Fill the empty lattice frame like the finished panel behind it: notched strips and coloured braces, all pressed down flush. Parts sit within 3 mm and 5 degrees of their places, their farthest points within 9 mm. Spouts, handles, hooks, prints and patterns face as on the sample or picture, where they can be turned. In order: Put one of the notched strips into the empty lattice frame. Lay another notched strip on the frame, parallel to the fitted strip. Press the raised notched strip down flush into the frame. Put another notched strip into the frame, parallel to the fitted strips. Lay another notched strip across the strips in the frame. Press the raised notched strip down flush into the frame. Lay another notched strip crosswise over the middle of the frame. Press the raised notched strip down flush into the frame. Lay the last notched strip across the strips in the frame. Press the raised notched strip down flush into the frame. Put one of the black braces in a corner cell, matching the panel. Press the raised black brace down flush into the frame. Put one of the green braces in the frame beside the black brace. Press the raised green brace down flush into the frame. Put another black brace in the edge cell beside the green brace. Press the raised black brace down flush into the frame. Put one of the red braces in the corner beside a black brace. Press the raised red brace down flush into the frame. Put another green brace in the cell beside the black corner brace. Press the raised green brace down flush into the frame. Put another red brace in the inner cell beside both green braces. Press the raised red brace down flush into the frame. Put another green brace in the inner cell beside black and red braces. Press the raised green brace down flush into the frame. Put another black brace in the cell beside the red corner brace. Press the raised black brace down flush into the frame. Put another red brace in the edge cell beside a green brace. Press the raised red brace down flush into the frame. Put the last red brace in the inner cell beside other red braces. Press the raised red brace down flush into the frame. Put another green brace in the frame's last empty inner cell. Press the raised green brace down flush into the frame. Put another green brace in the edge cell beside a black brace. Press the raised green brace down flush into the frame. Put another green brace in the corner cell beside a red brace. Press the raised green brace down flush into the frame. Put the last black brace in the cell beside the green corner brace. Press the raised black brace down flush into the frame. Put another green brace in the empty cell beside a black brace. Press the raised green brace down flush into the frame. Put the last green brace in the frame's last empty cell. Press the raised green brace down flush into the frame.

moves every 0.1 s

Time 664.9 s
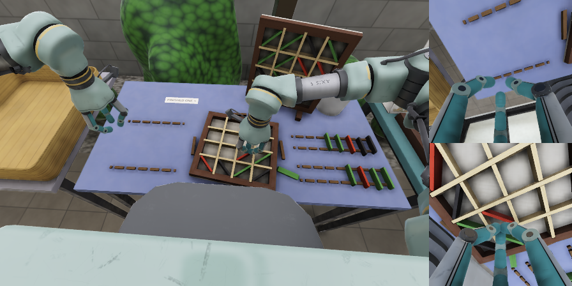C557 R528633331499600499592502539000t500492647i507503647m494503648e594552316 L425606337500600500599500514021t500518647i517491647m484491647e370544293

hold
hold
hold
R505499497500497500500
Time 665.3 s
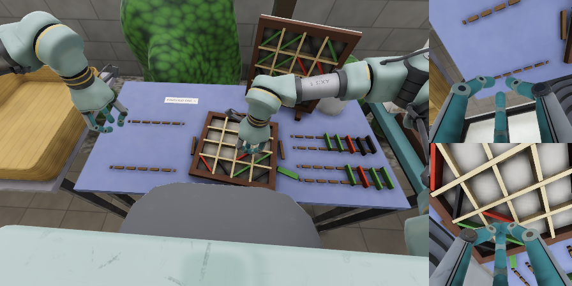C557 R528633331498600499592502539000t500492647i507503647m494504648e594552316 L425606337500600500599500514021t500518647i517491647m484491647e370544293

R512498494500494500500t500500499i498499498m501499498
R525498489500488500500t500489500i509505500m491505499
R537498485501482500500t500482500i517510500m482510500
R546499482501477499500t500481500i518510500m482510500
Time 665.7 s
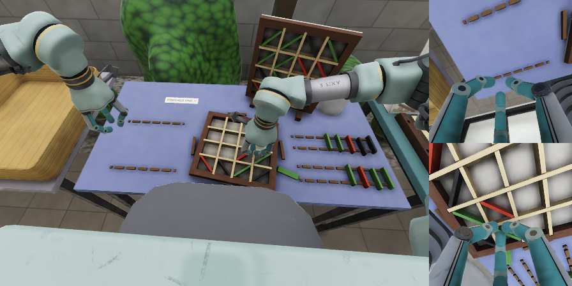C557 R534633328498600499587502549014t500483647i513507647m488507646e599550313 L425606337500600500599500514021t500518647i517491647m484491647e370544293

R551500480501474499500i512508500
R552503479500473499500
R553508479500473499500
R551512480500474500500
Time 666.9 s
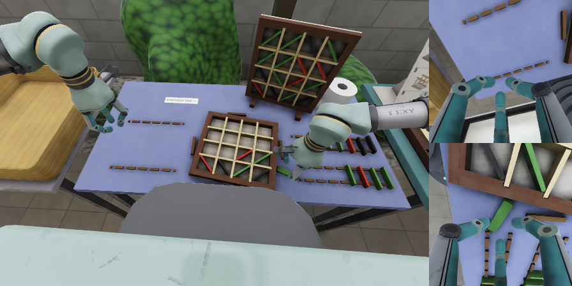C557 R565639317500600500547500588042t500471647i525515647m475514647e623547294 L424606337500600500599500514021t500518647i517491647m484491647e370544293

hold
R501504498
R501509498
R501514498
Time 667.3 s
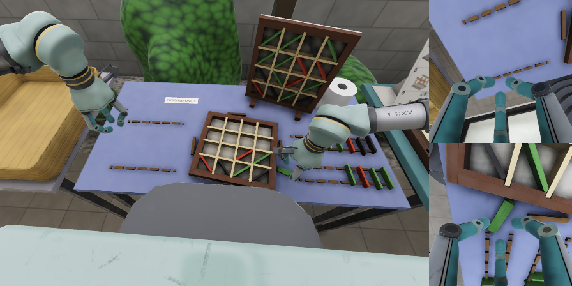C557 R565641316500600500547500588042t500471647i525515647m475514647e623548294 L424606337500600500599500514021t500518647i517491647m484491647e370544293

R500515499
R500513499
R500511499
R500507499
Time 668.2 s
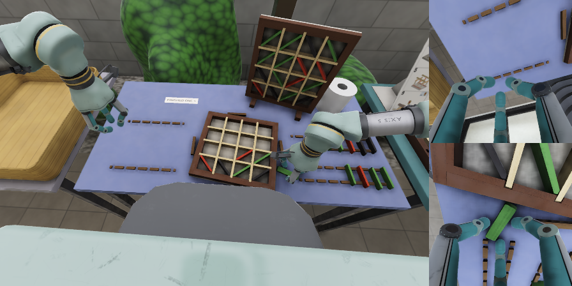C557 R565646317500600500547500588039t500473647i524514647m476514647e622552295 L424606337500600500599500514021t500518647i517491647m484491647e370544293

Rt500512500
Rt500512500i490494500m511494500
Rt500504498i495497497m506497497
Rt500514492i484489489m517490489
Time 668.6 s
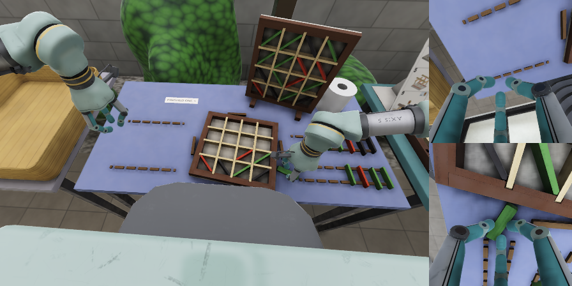C557 R565646317500600500547500588021t500480647i515511646m485510646e622551295 L425606337500600500599500514021t500518647i517491647m484491647e370544293

Rt500523485i474483479m526484479
Rt500525485i476483481m524484481
Rt500527485i482482485m518482485
Rt500522488i482484485m518484485
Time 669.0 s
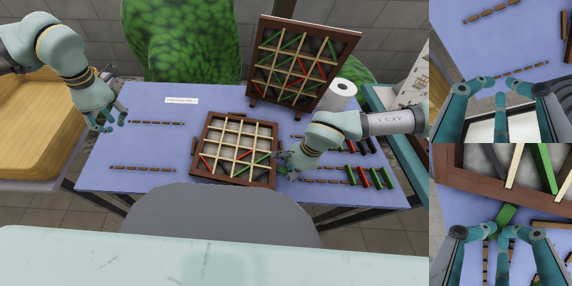C557 R565646317500600500547500588007t500485644i505509641m495508641e622551295 L425606337500600500599500514021t500518647i517491647m484491647e370544293

hold
Rm518484484
Ri481484483
Rt500522487
hold
R501501499
R501497499
R501492499
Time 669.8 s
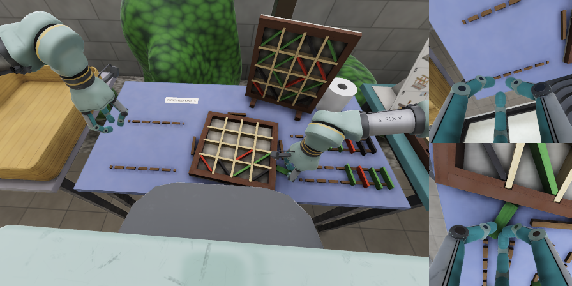C557 R565645317500600500547500588007t500485644i505508641m495508641e622551295 L424606337500600500599500514021t500518647i517491647m484491647e370544293

R501488498
R500487498
Ri482485484
hold
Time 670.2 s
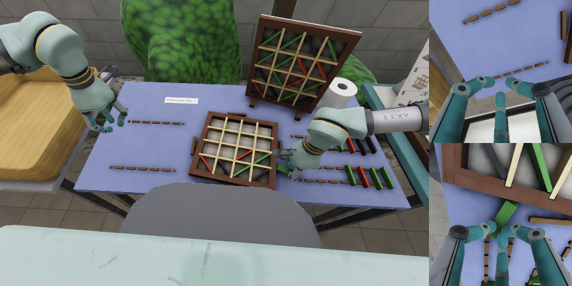C557 R565642316500600500547500588007t500484645i505507641m495507641e623549294 L424606337500600500599500514021t500518647i517491647m484491647e369544293

hold
hold
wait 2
R500496499
R500493499
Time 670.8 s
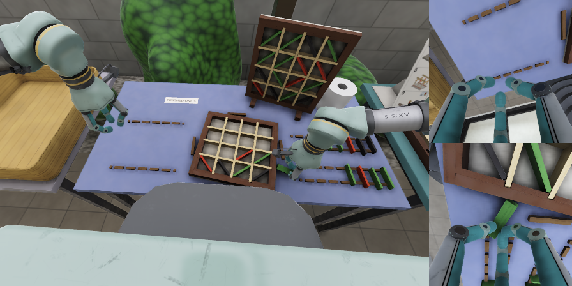C557 R565642316500600500547500588006t500484645i505507641m495507641e623549294 L424606337500600500599500514021t500518647i517491647m484491647e369544293

R500489499
R501487500500502500500
R501488501500506500500
R502491502500511500500
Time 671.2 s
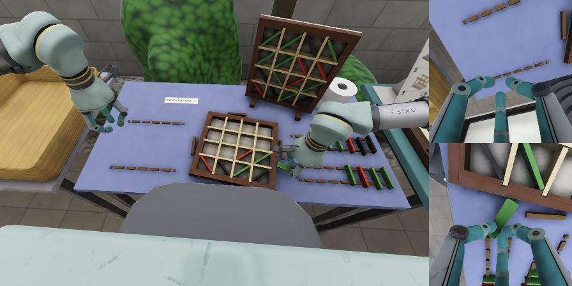C557 R565638317500600500550500586006t500484645i505507641m495507641e623547293 L424606337500600500599500514021t500518647i517491647m484491647e369544293

R502495503500517500500
R502498505500522500500
R502499505500525500500
R502499505500526500500
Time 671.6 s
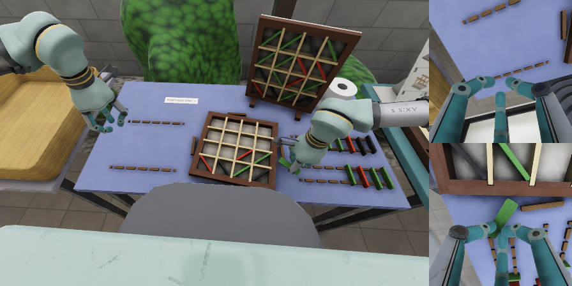C557 R566638318500600500569500572006t500484645i505507641m495507641e624548293 L424606337500600500599500514021t500518647i517491647m484491647e369544293

R502499506500526500500
R502499506500525500500
R502499506500525500500
R503499505500525500500
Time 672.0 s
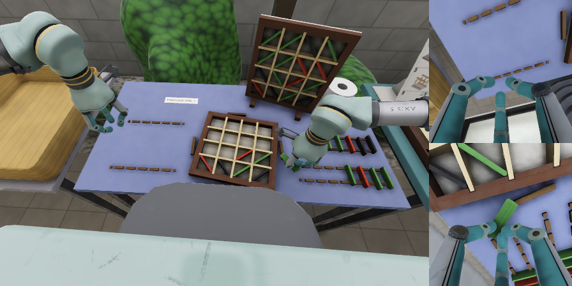C557 R567638321500600500587500549006t500484645i505507641m495507641e624550292 L424606337500600500599500514021t500518647i517491647m484491647e369544293

R503500505500526500500
R503501505500526500500
R502503506500526500500
R502507506500526500500
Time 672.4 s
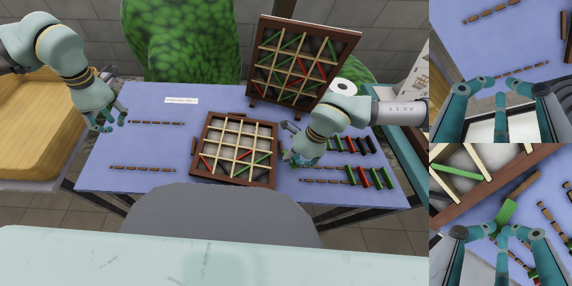C557 R567638323500600499598500522006t500484645i505507641m495507641e625552292 L424606337500600500599500514021t500518647i517491647m484491647e369544293

R502511505500525500500
R502513505500523500500e497510503
R502512503500518500500
R501509502500513500500
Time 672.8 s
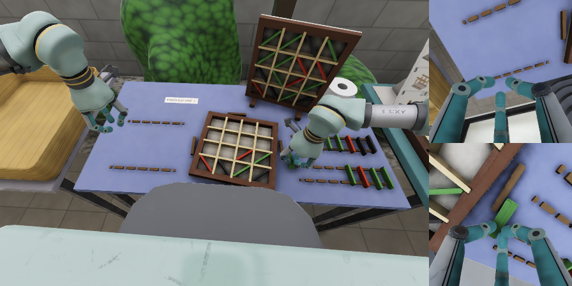C557 R568642325500600499600500497006t500484645i505507641m495507641e624555292 L424606337500600500599500514021t500518647i517491647m484491647e369544293

R501507500
R500506500
R500505500501501500500
R500504499i482486484m517486485
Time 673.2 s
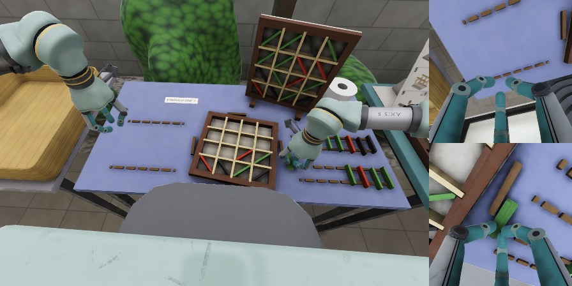C557 R568645325500600499600500492006t500484645i505507641m495507641e624557292 L424606337500600500599500514021t500518647i517491647m484491647e369544293

Rt500516491i489490491m510490492
R500500499500500500500t500502498i504499501m495499501
Rt500491501i516505505m484506505
R500500499t500489502i517506505m483506505
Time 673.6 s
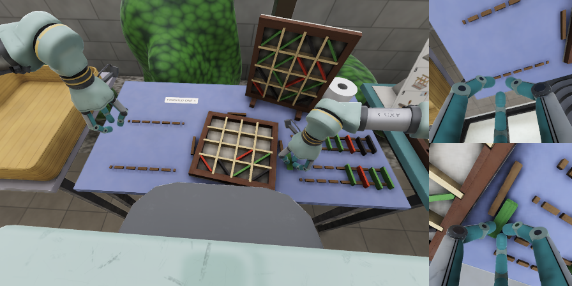C557 R568645325500600500600500492018t500481645i513509644m487509643e624558292 L424606337500600500599500514021t500518647i517491647m484491647e369544293

Rt500488503i515506505m485506505
Rt500492502i507503502m493503502
Rt500499501
R500498499t500502500
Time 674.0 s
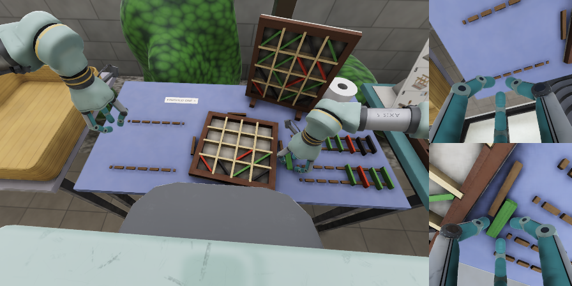C557 R568645325500600499600500492038t500472647i523513647m477513647e624558292 L424606337500600500599500514021t500518647i517491647m484491647e369544293

R500493499
R500487499
R501483499
R501483499
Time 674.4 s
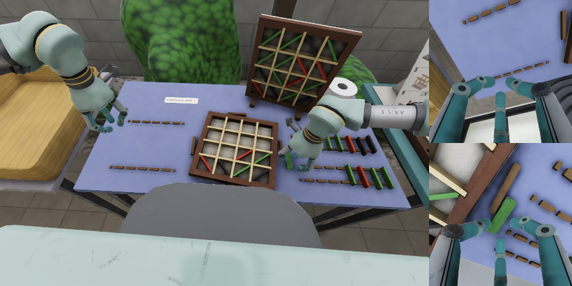C557 R568642325500600500600500492037t500474647i523513647m477513647e624556292 L424606337500600500599500514021t500518647i517491647m484491647e369544293

R501488499
hold
R500497499
hold
hold
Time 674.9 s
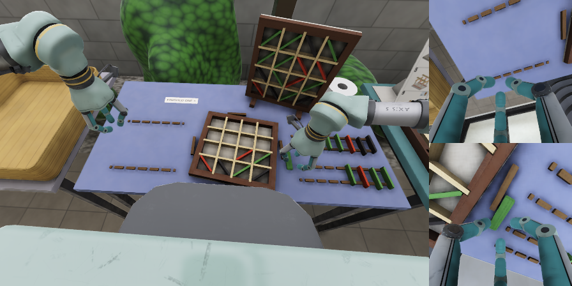C557 R568640325500600499600500492037t500474647i523513647m477513647e625554292 L424606337500600500599500514021t500518647i517491647m484491647e369544293

R500499499500504500500
R501499499500509500500
R501499500500518500500
R502499501500526500500t500505500i496498500m503498500
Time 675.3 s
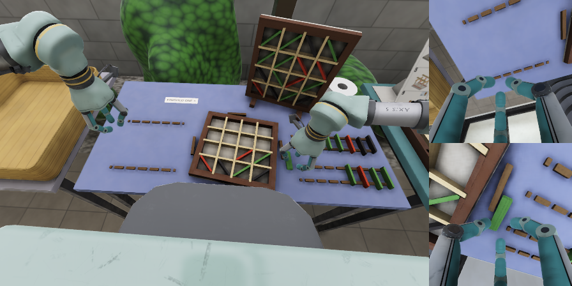C557 R568640325500600499598500480037t500474647i523513647m477513647e625555291 L424606337500600500599500514021t500518647i517491647m484491647e369544293

R503499501500532500500t500506500i495497500m504497500
R503499501500536500500t500506500i495497500
R503499501500538499500t500504500i495497500m504498500
R502499502500538499500t500503499i497498499m503499499
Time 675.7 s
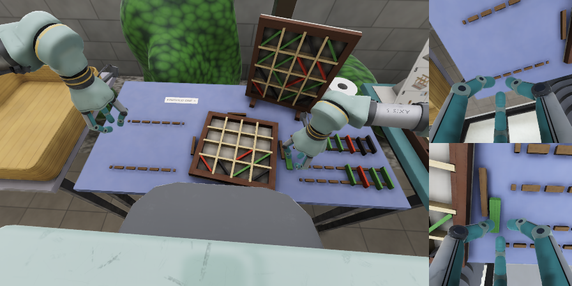C557 R569640326500600499583500444024t500481647i517510647m481511647e625558290 L424606337500600500599500514021t500518647i517491647m484491647e369544293

R503499502500538500500t500508497i490495496m509495496
R503499502500538500500t500501500i499500500m502499500
R503499501500539500500
R503499501500539500500
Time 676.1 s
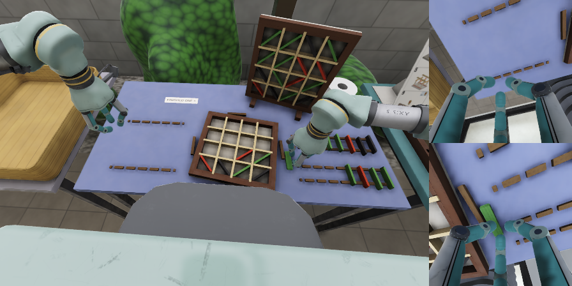C557 R570640327500600499551500414019t500483646i515509646m485509646e626560289 L424606337500600500599500514021t500518647i517491647m484491647e369544293

R503499501500538500500
R503499501501538500500
R502499501500538500500
R502499501500538500500
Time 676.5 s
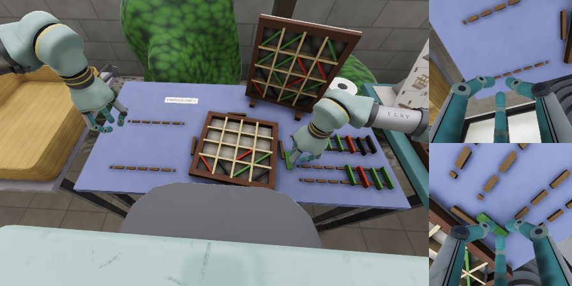C557 R571640327499600500510500401020t500482647i516509647m484509646e627563287 L424606337500600500599500514021t500518647i517491647m484491647e369544293

R502499502500538500500
R503499502500539499500e499505500
R503499501500539499500
R503498502500539500500
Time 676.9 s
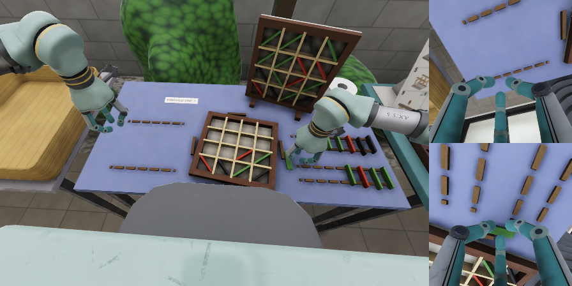C557 R572640328500600500467500406020t500482647i516509647m484509646e627565287 L424606337500600500599500514021t500518647i517491647m484491647e369544293

R502499502500538500500
R503499501500538500500
R503499501500538500500
R503499501500538500500
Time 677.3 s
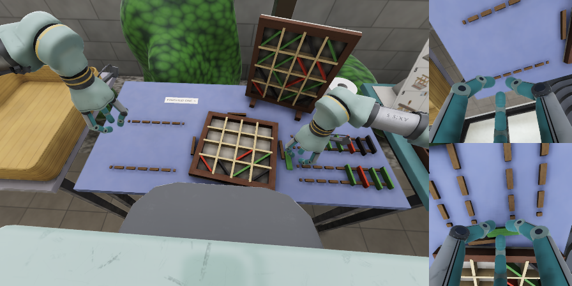C557 R573640329500600500430499428020t500482647i516509647m484509646e627568286 L424606337500600500599500514021t500518647i517491647m484491647e369544293

R503499502500538500500
R502500502500538500500
R502502502500539500500
R502505501500538500500
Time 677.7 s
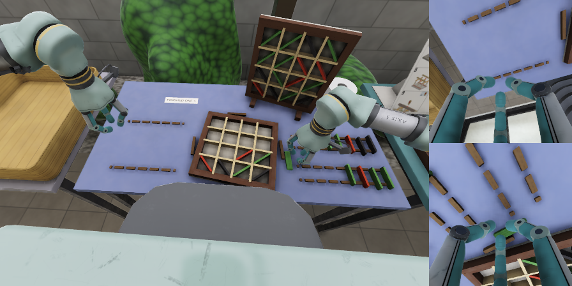C557 R573641330500600500407499464020t500482647i516509647m484509646e627571285 L424606337500600500599500514021t500518647i517491647m484491647e369544293

R503507501500537500500
R502508501500535500500
R502507501500528500500
R501506500500520500500
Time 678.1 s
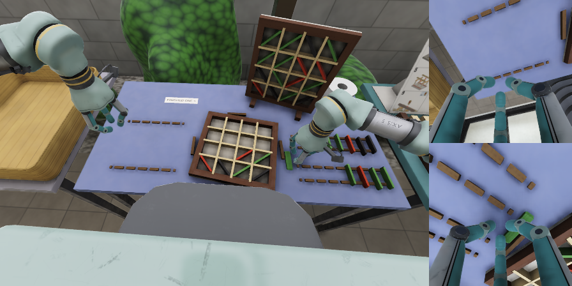C557 R574643331499600500400499501020t500482647i516509647m484509646e626575284 L424606337500600500599500514021t500518647i517491647m484491647e369544293

R500507500500511500500
R499509499
R497507499
R495504499
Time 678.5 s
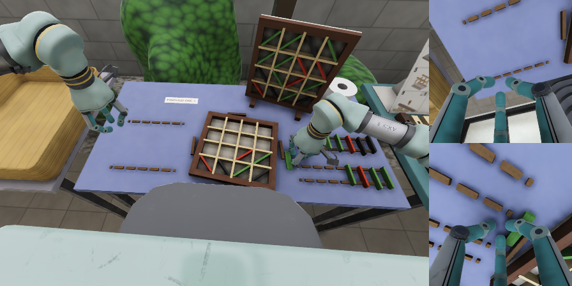C557 R574646331500600500400500508020t500482647i516509647m484509646e625577283 L424606337500600500599500514021t500518647i517491647m484491647e369544293

R493500500
R493500500
R494500499
hold
